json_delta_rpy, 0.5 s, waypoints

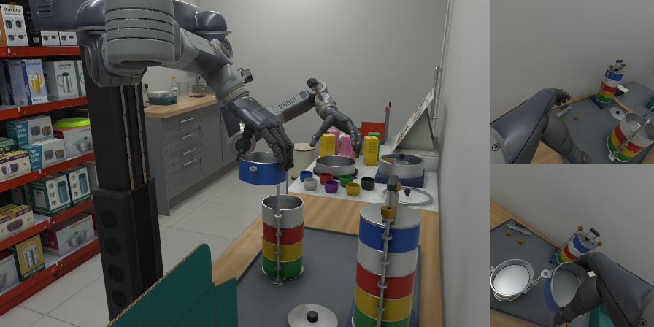R 370 -114 337, -1 0 -100, 100 -10 -1, 96, tips 15 -11 123, 22 106 124, 3 103 125, -13 100 122, -29 105 101. L 448 255 288, -9 -71 -70, -97 21 -9, 96, tips 15 18 120, 21 -111 121, 4 -112 122, -12 -112 118, -28 -107 100. Base. Camera 660 -882 575, -38 88 -29, 92 39 -2

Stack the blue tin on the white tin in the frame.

{"right": {"position": {"x": 7.8, "y": 114.9, "z": 8.8}, "rotation": {"roll": 0.0, "pitch": -0.1, "yaw": 4.1}, "grip": 0.89, "thumb": {"thumb_x": -0.8, "thumb_y": 32.8, "thumb_z": 4.0}, "index": {"index_x": -3.0, "index_y": -17.0, "index_z": 4.0}, "middle": {"middle_x": 2.0, "middle_y": -15.0, "middle_z": 0.0}, "ring": {"ring_x": 1.0, "ring_y": -4.0, "ring_z": 0.7}, "little": {"little_x": 0.1, "little_y": 0.0, "little_z": 0.0}}, "left": {"position": {"x": -0.1, "y": 1.5, "z": -0.5}, "rotation": {"roll": -0.1, "pitch": 0.0, "yaw": 0.0}, "thumb": {"thumb_x": 0.8, "thumb_y": 0.6, "thumb_z": -0.3}, "index": {"index_x": -0.2, "index_y": -0.7, "index_z": 0.7}, "little": {"little_x": -0.9, "little_y": -3.1, "little_z": -2.5}}, "base": {"forward": 0.1, "left": 0.0, "turn_left": 0.0}}
